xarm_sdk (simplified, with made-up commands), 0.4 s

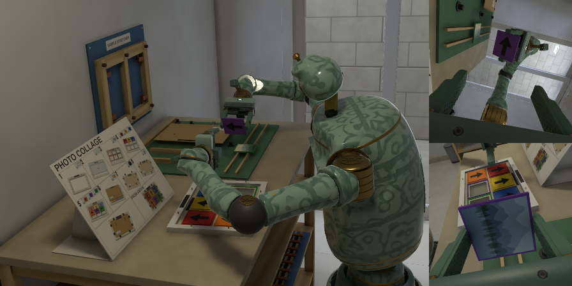R 448 -291 164, 22 86 -46, 97 -24 2, 79. L 503 -49 181, -25 -96 -13, -3 -13 99, 86. Base. Camera 384 1579 791, 7 -94 -35, -100 -5 -6
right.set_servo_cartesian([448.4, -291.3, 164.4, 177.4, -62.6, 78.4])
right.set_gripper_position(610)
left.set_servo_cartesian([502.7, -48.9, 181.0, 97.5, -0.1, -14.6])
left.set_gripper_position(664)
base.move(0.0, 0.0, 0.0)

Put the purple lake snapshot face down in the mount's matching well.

right.set_servo_cartesian([475.5, -180.1, 181.6, 173.1, -86.4, 81.4])
right.set_gripper_position(564)
left.set_servo_cartesian([494.0, -109.9, 184.6, 90.2, -0.1, -14.6])
